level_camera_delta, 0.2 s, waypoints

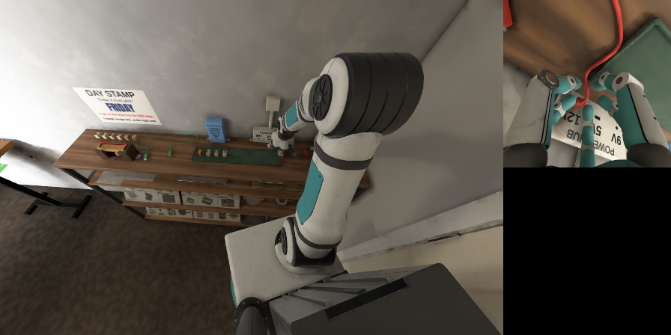R 146 650 592, 3 92 40, -93 -12 34, 36, tips 0 -28 146, 24 -8 146, 15 21 145, -14 21 145, -23 -10 145. Base. Camera 683, 0 82 57, 100 0 0

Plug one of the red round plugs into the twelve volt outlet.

R500501497500500500508t500498501i504499501m503504502r494505502l492500502 B500500500
